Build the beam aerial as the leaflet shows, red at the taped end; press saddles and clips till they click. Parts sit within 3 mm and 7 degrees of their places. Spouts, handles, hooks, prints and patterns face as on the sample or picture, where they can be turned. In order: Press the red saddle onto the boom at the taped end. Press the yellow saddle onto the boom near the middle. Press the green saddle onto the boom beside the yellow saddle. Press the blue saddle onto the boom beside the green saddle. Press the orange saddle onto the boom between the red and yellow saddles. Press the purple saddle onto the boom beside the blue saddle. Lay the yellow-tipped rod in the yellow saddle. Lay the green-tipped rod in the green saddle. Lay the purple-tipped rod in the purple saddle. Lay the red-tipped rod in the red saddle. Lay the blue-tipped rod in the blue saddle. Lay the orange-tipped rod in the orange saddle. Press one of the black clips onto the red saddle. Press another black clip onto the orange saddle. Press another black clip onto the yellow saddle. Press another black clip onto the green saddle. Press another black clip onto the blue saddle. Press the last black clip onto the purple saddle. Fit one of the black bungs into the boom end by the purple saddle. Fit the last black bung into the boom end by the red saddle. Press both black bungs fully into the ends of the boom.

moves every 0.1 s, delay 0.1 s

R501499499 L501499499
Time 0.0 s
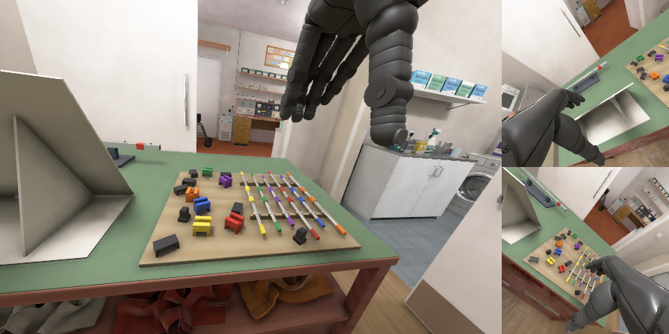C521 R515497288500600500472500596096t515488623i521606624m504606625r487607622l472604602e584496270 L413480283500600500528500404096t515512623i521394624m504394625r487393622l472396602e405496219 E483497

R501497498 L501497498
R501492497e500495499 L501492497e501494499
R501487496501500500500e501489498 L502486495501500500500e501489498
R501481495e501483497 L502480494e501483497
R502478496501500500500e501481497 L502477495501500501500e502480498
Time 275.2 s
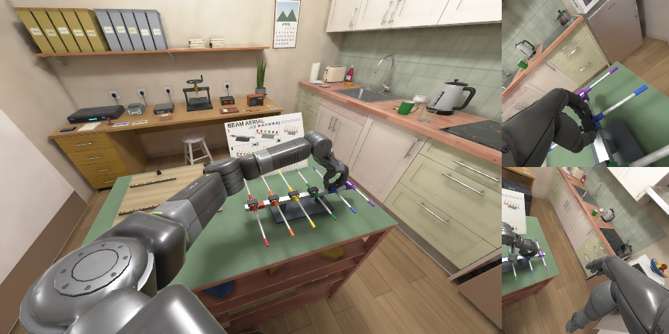C537 R593505295500600500561500579096t515488623i521606624m504606625r487607622l472604602e609504221 L577611370502600501403502474028t515476624i524433625m505432624r490457556l478458551e480574341 E538536

L499504500t502477494i498512497m500510497
L498499500t500500501i500501500m500501500
L498498500t500501500i500499500m500499500e499495502
Lt500501500i500499500m500499500
L498499499t500501499i500498500m500498500
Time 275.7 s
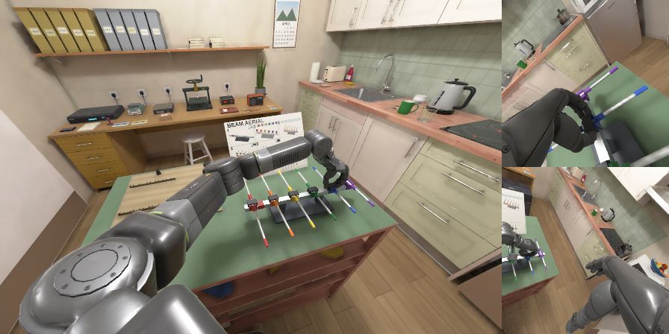C538 R593505295500600500561500579096t515488623i521606624m504606625r487607622l472604602e608504220 L576610370500600500403500474033t515479624i524431625m506430625r490457556l478458551e479572341 E538536

Lt500502500i500498500m500498500
Lt500508500i500491500m500491500r500501502l500501501
Lt500507500i500490500m500490500r500502506l501503503
Lt500504500i500494500m500494500l501502505
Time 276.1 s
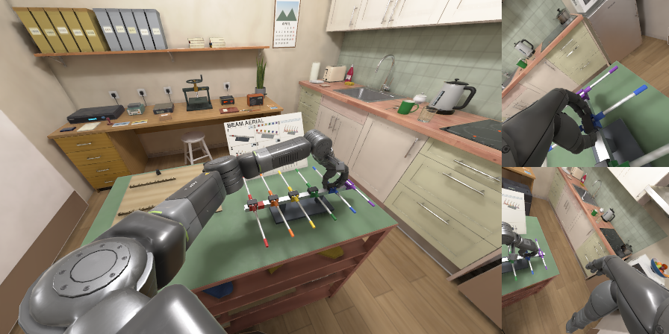C538 R593505295500600500561500579096t515488623i521606624m504606625r487607622l472604602e608504220 L576610370500600500403500474044t515483624i524424626m506424625r490458557l478459552e479572341 E538536

Li500499500m501500500
Lr500500502l500500502
Lr500500502l500500502
L499494499t500499500r500500502
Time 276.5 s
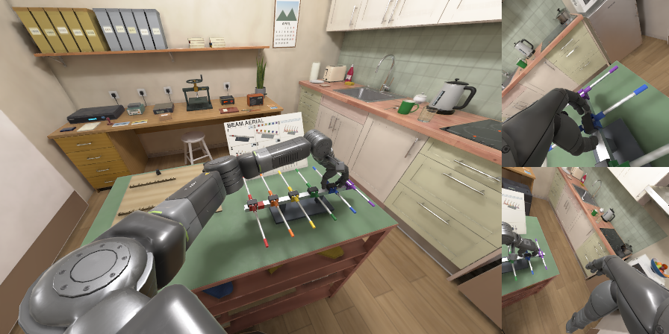C538 R593505295500600500561500579096t515488623i521606624m504606625r487607622l472604602e608504220 L576610370500600500403500474049t515486624i524421626m507422625r490460563l479461557e479572341 E538536

L497486500r500500502l500500502
L491479501500499502500r500500502
L482474503499498507500l500500502
L472476504497497512500
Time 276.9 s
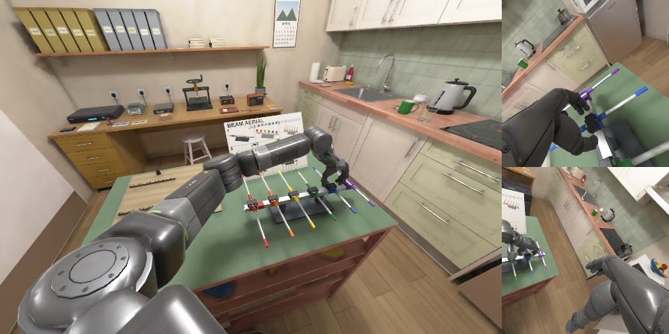C538 R593505295500600500561500579096t515488623i521606624m504606625r487607622l472604602e608504220 L573604370497600500404497473048t515485624i524421626m507422625r490460566l478461559e478569342 E538536

L463481507496496516500
L454489508497496515500
L447493509499496510500
L442497509501495504500
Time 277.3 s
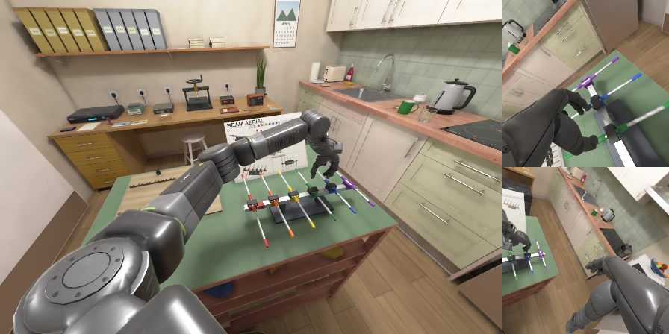C538 R593505295500600500561500579096t515488623i521606624m504606625r487607622l472604602e608504220 L555599373479598496407479469048t515485624i524421626m507422625r490459566l478461560e471564345 E538536

L439499509502494502500e446500505
L440500509502495501500
L440501509501495502500
L442501509501495502500
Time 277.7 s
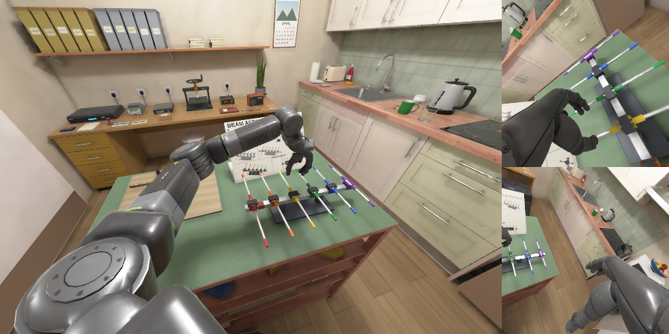C538 R593505295500600500561500579096t515488623i521606624m504606625r487607622l472604602e609504220 L535599377478597497410478462048t515485624i524421626m507422625r490459566l478461560e449564345 E538536

L442501509502495502500
L441501509502495502500
L441500509502495501500
L442500509502495501500
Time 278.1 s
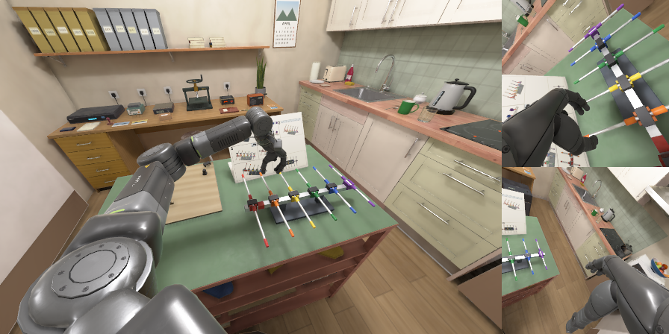C538 R593505295500600500561500579096t515488623i521606624m504606625r487607622l472604602e609504220 L511600381476597497414477455048t515485624i524421626m507422625r490459566l478461560e430563340 E538536

L441500509502495502500
L442500508501495502500
L441500509502494502500
L441501509502494501500
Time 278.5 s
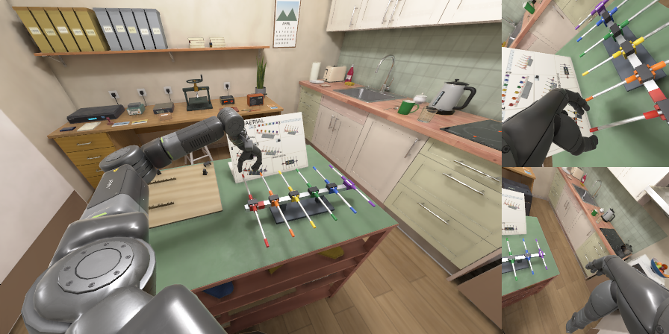C538 R593505295500600500561500579096t515488623i521606624m504606625r487607622l472604602e609504220 L488600384474597498417477449048t515485624i524421626m507422625r490459566l478461560e413560332 E538536

L442500511502495501500
L443501515502495501500
L445502521502495501500
L450503528502495502500
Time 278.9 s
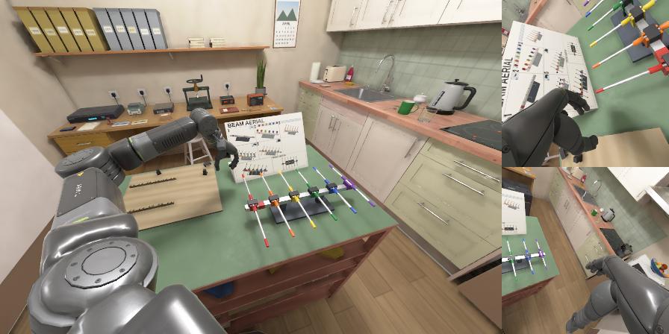C538 R593505295500600500561500579096t515488623i521606624m504606625r487607622l472604602e609504220 L465601390473596499422477442048t515485624i524421626m507422625r490459566l478461560e402555324 E538536

L455504536502495502500
L463505543503495501500
L470507549503495501500e519507517
L476508552503495501500
